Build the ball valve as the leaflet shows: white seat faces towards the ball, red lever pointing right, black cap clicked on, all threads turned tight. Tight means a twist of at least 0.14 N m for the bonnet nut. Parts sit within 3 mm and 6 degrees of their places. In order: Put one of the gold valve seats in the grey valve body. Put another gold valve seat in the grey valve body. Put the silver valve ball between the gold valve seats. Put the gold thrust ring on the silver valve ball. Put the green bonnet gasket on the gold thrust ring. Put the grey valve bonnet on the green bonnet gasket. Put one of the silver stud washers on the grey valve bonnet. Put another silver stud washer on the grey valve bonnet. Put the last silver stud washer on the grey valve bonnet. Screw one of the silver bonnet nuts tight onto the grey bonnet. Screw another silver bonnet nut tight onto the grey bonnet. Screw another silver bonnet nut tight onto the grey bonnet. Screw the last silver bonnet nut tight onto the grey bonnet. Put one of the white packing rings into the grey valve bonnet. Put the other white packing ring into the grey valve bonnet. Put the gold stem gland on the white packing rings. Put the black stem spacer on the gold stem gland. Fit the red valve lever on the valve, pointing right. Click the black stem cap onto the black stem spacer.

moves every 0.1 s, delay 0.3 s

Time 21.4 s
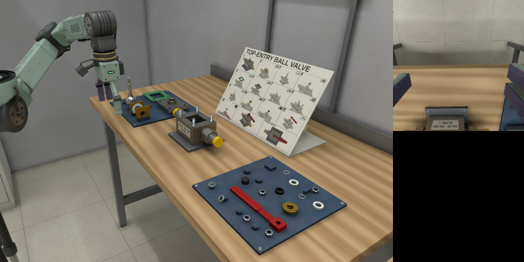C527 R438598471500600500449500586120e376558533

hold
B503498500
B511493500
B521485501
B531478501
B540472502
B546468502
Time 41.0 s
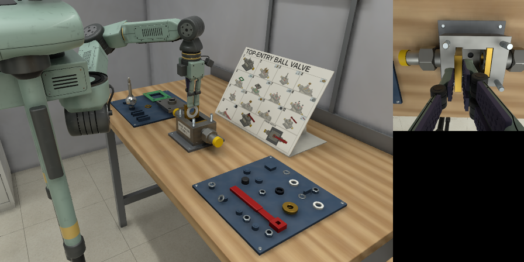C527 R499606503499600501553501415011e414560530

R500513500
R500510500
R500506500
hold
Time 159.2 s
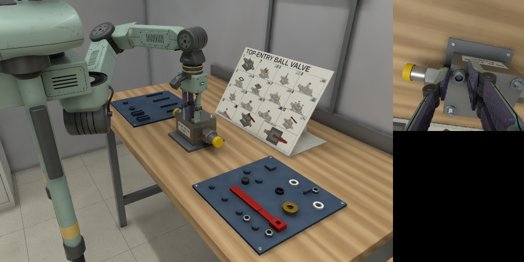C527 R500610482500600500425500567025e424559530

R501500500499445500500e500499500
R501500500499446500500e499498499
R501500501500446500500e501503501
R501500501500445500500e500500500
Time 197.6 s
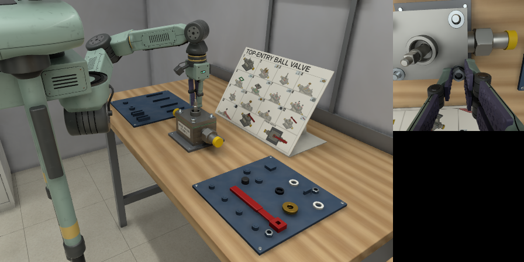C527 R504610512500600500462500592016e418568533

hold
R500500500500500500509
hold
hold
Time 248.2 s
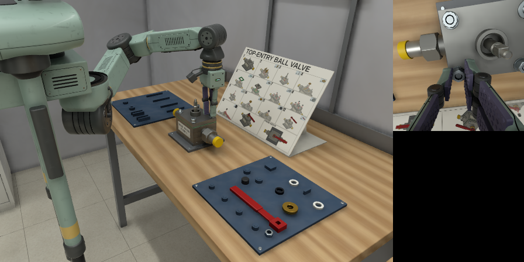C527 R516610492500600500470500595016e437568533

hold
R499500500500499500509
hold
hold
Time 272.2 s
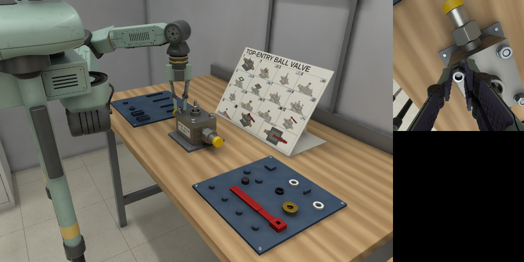C527 R489609503500600500600500497016e404566530

R501501498500559500500e502501501
R500501498500560500500e502502501
R500501498500559500500e501500500
R500501498500558500500e500498499
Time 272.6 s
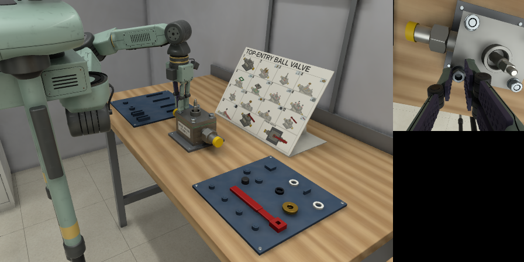C527 R489609503500600500563500422016e405567530

R499501498500558500500e500501500
R499501498500558500500e500503501
R499501499500557500500e500501500
R499501499500557500500e501501500
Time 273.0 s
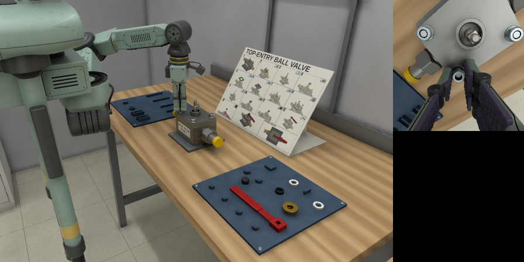C527 R489609502500600500479500402016e405567530

R499501499501558500500e500501500
R499501499501559500500e499498499
R499501500500557501500e499500500
R499501500500559501500e499502501
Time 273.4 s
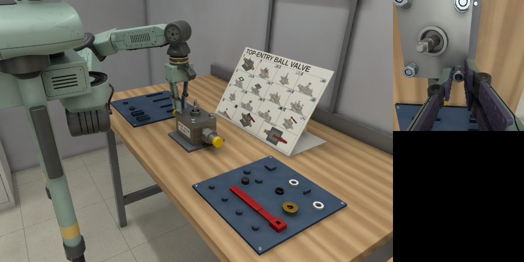C527 R489609502500600500412500452016e405567531

R499501500500559500500e498499499
R499501500500558500500e497498499
R499501501500558501500e500503501
R499501501500559501500e500503501
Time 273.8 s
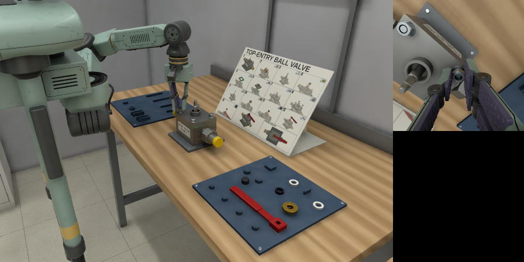C527 R488609502500600500407500538016e405567531

R500501501500554500500e501506502
R500501500500533500500
R500501500500512500500
hold
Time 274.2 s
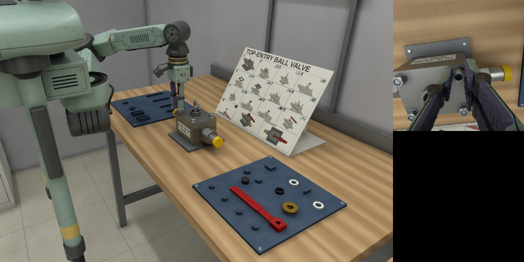C527 R488609502500600500470500595016e404568530

R500501499500500500500
R500501499500500500509
hold
hold
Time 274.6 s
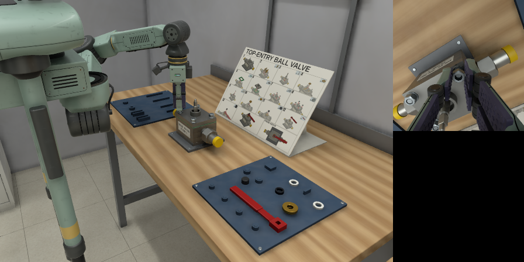C527 R488609502500600500499500600016e405570531

hold
R500500501500496500500
R500499500500477500500
R500499499500456500500e492475490
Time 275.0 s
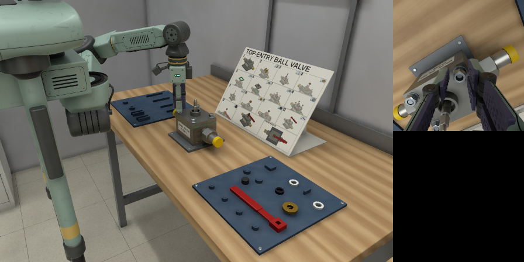C527 R488609502500600500499500600025e405570531

R500500499500447500500
R501500499500446500500e494480491
R501500500499445500500e497487493
R501500500499445500500e499496498
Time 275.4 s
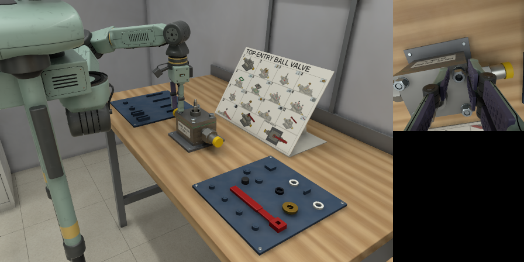C527 R488609502500600500457500590025e403564529

R501500500500445499500e501502501
R501500499500446500500e501502501
R501500500500445500500e502501501
R501500500500446500500e502500500
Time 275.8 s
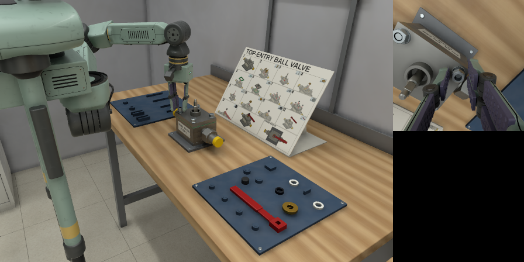C527 R488609502500600500405500530025e402558526

R501500500500445500500e501499500
R501500501500446500500e501500500
R501500501500445500500e501500500
R501500501500445500500e500500500
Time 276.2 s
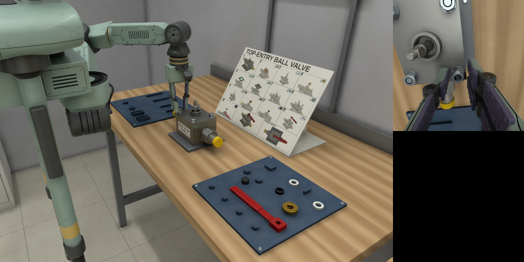C527 R489609502500600500413500450025e402558526

R501500501500445500500e500499500
R500500501500445500500e499501501
R500500501500446500500e499500500
R499500501500445500500e499501500
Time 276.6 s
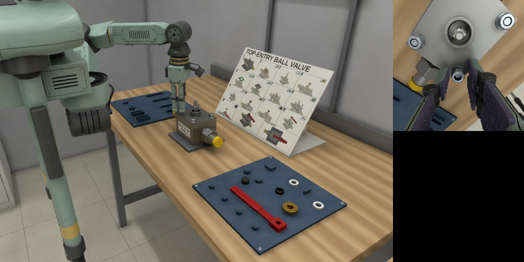C527 R489609502500600500478500402025e403558526

R499500501500446500500e498501500
R499500501500446500500e498500500
R499500501500446500500e499500500
R499500501500445500500e499501500
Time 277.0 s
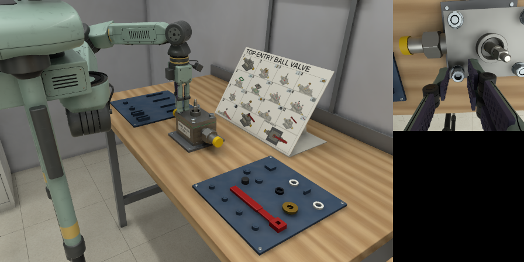C527 R489609503500600500557500418025e403558526

R499500500500444500500e499500499
R499500500500446500500e499500499
R499500500500452500500e499500500
R499500500500460500489e500502501
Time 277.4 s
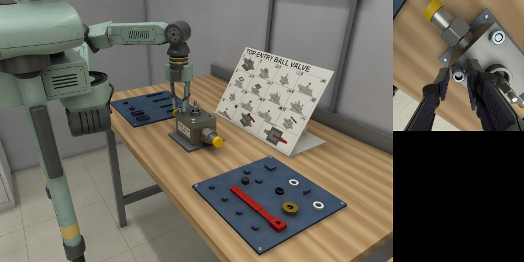C527 R489609503500600500599500485025e402559526

R500500500500477500500
R500500499500492500500
hold
R500500500500504500500
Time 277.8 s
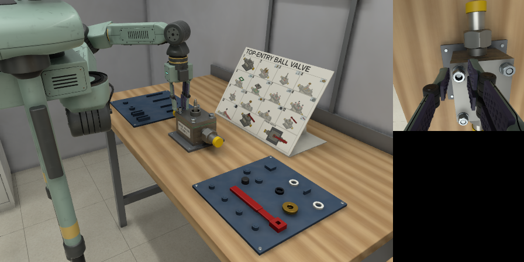C527 R488609503500600500587500549023e401559526

R500500500500525500500e505516508
R501500500500546500500
R501500500500557500500e509523511
R501500500500558500500e506513506
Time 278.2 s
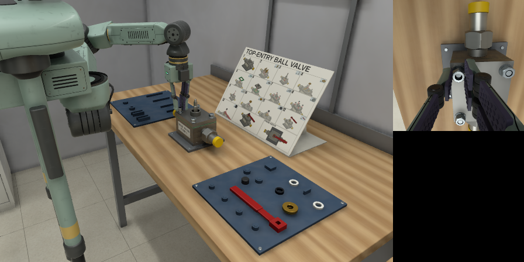C527 R488609503500600500589500545016e402559526

R501500499500557500500e502502501
R501500499500558500500e500497499
R501500499500559500500e502502501
R501500499500558500500e502502501
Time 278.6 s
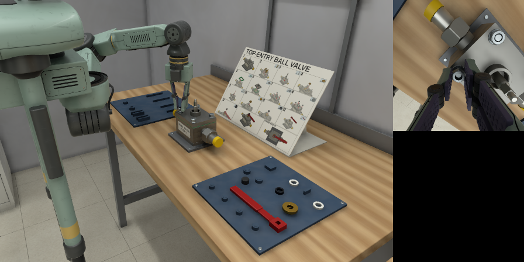C527 R489609503500600500594500465016e405567530

R501500499500558500500e501499500
R500500498500557500500e501500500
R500500498500559500500e500498499
R500500498500559500500e499497499
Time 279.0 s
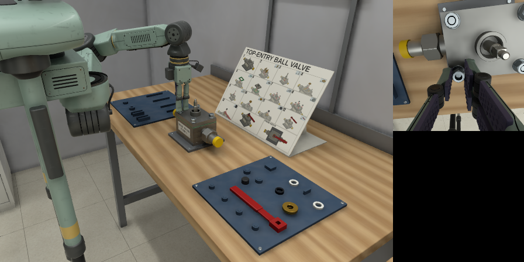C527 R489609503500600500533500406016e405567531

R500500498500557500500e502502501
R500500498500557500500e501502501
R499500498500558500500e500501500
R499500499500558500500e501502500
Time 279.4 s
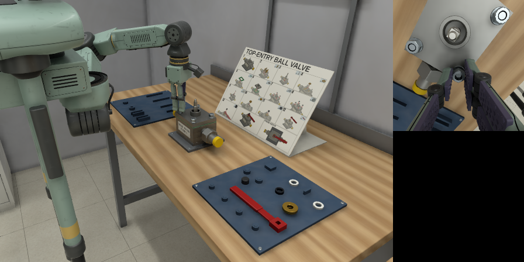C527 R489609502500600500449500414016e405567530

R499500499500557500500e499499499
R499500499500558500500e497498499
R499500499500559500500e499501500
R499500500500558501500e499500500
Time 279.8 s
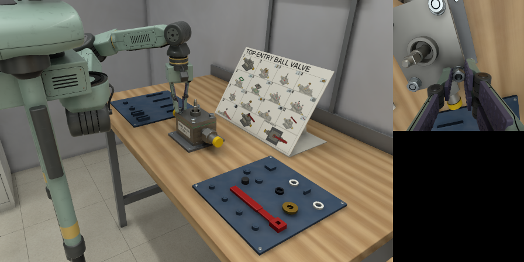C527 R489609502500600500401500483016e405568531

R499500500500558501500e499497499
R499500500500558500500e500504501
R499500500500559500500e500504501
R499500500500555501500e503507503
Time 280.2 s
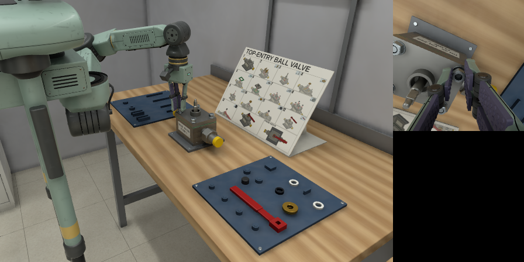C527 R488609502500600500424500565016e405567530

R499500500500534501500
hold
hold
hold
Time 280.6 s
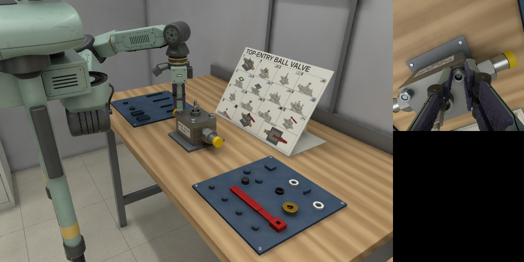C527 R488610502500600500494500600016e405569531

R500500499500500500509
hold
hold
hold
R500500500499487500500
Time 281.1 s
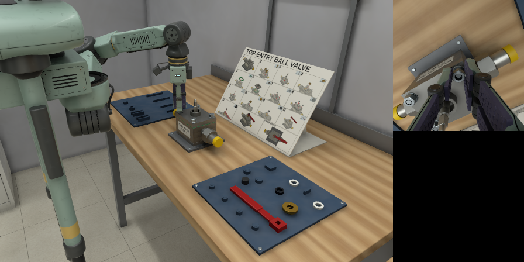C527 R488610502500600500500500600017e405570531

R500500500499465500500
R500500500500451500500e490472488
R500499499500446500500
R500499499500445500500e495481491
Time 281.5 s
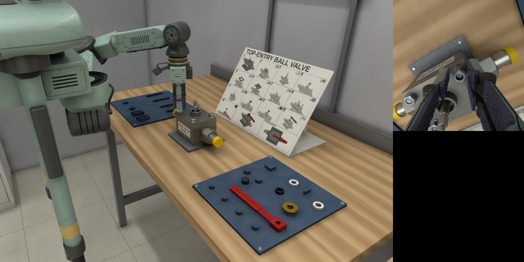C527 R488610502500600500492500600025e405570531

R501500499500446500500e499496498
R502501500500445500500e500498499
R501500500500446500500e501499500
R501499500500446499500e501501501
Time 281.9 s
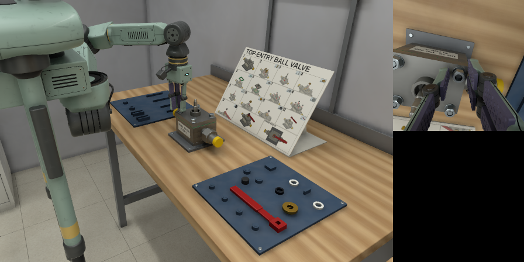C527 R488609502500600500425500566025e402559527

R501500500500445499500e500500500
R501500500500445500500e501500500
R501500500500445500500e502501501
R501500501500445500500e501501501
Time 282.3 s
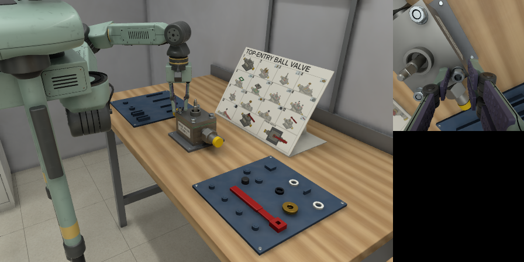C527 R489609502500600500401500489025e402559527

R501500501500446500500e501503502
R500500501500446500500e500500500
R500500501500446500500e498496498
R500500501500445499500e498499499
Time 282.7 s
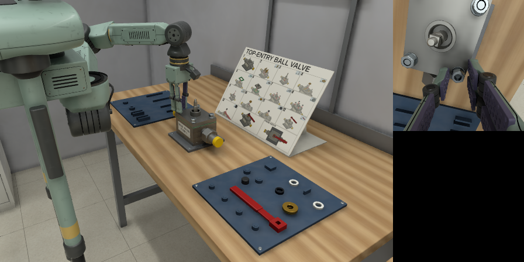C527 R489609502500600500441500419025e403559527

R500500501500446499500e499502501
R499500501499446500500e499499499
R499500501499445500500e499500499
R499500501500445500500e500502500
